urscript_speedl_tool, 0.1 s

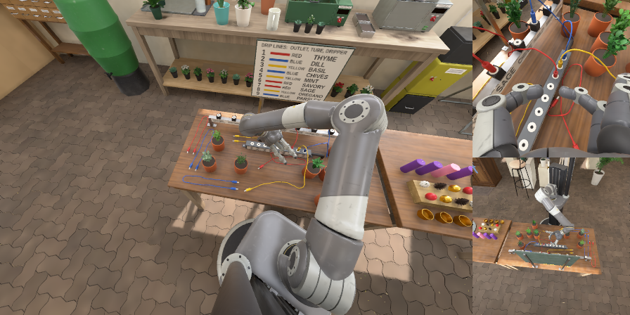R 262 723 512, 74 66 16, 20 2 -98, 26, tips 0 -26 157, 30 121 161, 0 24 160, -30 125 157. Base. Head 35 61. Camera 857, 0 87 49, 100 0 0

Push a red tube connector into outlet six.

speedl(in_tool([-0.080, 0.037, -0.018, 0.12, -0.64, -0.22]), a=5)
rq_move(212)
set_thumb([0.000, 0.012, -0.004])
set_index([0.000, 0.000, 0.000])
set_middle([0.000, 0.000, 0.000])
set_ring([0.000, 0.000, 0.000])
set_base([0.000, 0.000, 0.00])
set_head([0.00, 0.00])
